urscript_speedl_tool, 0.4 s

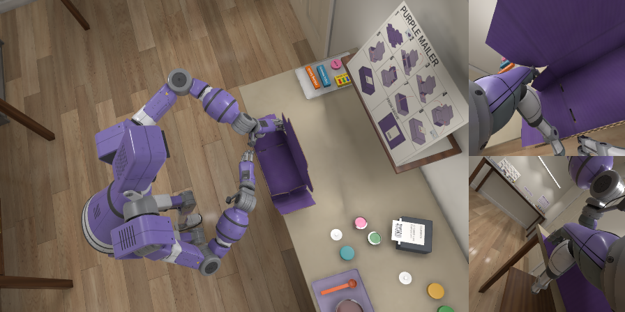R -180 1573 529, 15 85 51, -9 -50 86, 96, tips 15 -12 123, 21 105 124, 4 106 125, -11 106 122. L -97 1539 643, -10 99 -5, -90 -11 -42, 96, tips 15 36 106, 21 -131 107, 4 -131 108, -13 -130 104. Base. Camera 1599, -15 93 34, 99 15 0

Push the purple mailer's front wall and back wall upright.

speedl(in_tool([0.000, 0.000, 0.000, 0.00, -0.01, 0.01]), a=5) # right
rq_move(0) # right
set_thumb([0.000, 0.000, 0.000]) # right
set_index([0.000, 0.000, 0.000]) # right
set_middle([0.000, 0.000, 0.000]) # right
set_ring([-0.003, 0.002, 0.001]) # right
speedl(in_tool([0.000, -0.002, 0.017, 0.14, 0.01, 0.00]), a=5) # left
rq_move(0) # left
set_thumb([0.000, 0.000, 0.000]) # left
set_index([0.000, 0.002, 0.001]) # left
set_middle([0.000, 0.000, 0.000]) # left
set_ring([0.000, 0.000, 0.000]) # left
set_base([0.000, 0.000, 0.000])
